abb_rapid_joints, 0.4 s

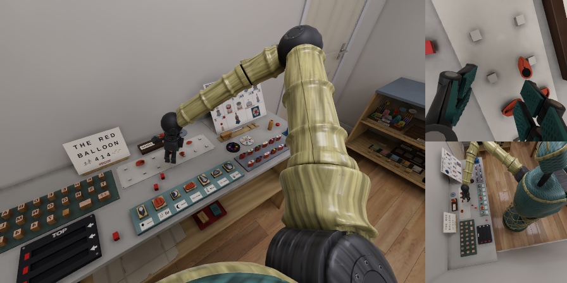R joints 124 48 33 114 82 46 16, 735 -316 59, 30 -2 -95, 69 -68 23, 60. Torso joints 629. Base. Head -40 40. Camera 115 -55 683, 59 -49 -64, -64 -77 0
MoveAbsJ [124.2,48.1,33.1,113.5,81.6,46.0,16.5], vmax, fine, tool0;
g_MoveTo 60.2;
Set_torso [629.1];
Set_base [0.0,0.0,0.0];
Set_head [-39.9,40.1];

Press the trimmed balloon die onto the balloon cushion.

MoveAbsJ [122.3,47.8,34.7,111.0,79.5,45.4,33.5], vmax, fine, tool0;
